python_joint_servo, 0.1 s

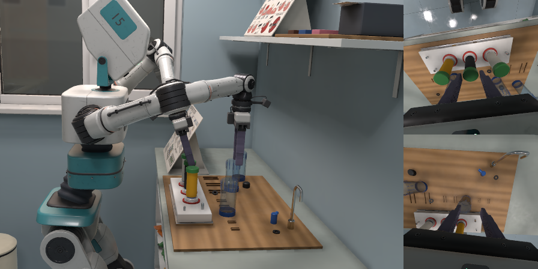R joints 116 30 -105 74 -68 95 -134, 535 -195 221, 0 0 -100, -6 -100 0, 58. L joints 138 -5 -113 103 -63 62 96, 383 -69 179, 31 1 -95, -3 100 0, 53. Torso joints 326. Base. Camera 252 -1618 619, 11 97 -22, 99 -10 5
right.servo_j([2.025, 0.532, -1.834, 1.299, -1.188, 1.653, -2.344])
right.gripper.move(0.058)
left.servo_j([2.407, -0.081, -1.977, 1.790, -1.093, 1.080, 1.670])
left.gripper.move(0.053)
torso.move(0.326)
base.move(0.000, 0.000, 0.000)

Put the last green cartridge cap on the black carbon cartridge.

left.gripper.move(0.058)
